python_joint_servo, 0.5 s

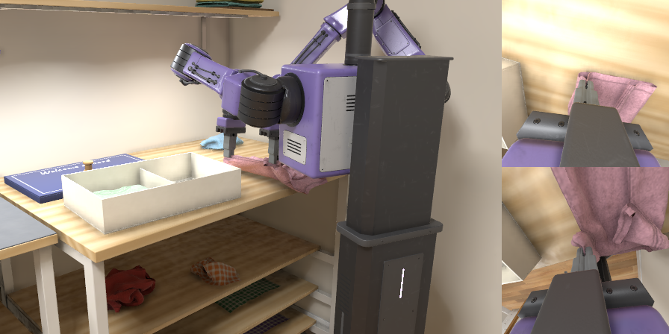R joints 148 -13 47 111 -7 -44 62, 342 62 82, -2 7 -100, 18 -98 -7, 4. L joints 107 19 58 77 84 90 -136, 565 120 53, -4 11 -99, 35 -93 -12, 3. Torso joints 687. Base. Camera -915 728 455, 87 -41 -27, -42 -91 1
right.servo_j([2.587, -0.227, 0.816, 1.937, -0.126, -0.760, 1.077])
right.gripper.move(0.004)
left.servo_j([1.865, 0.335, 1.006, 1.342, 1.465, 1.563, -2.374])
left.gripper.move(0.003)
torso.move(0.687)
base.move(0.000, 0.000, 0.000)

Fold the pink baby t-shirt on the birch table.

right.servo_j([2.540, -0.073, 0.791, 1.999, -0.239, -0.762, 0.851])
right.gripper.move(0.000)
left.servo_j([1.866, 0.232, 0.979, 1.240, 1.468, 1.652, -2.424])
left.gripper.move(0.004)
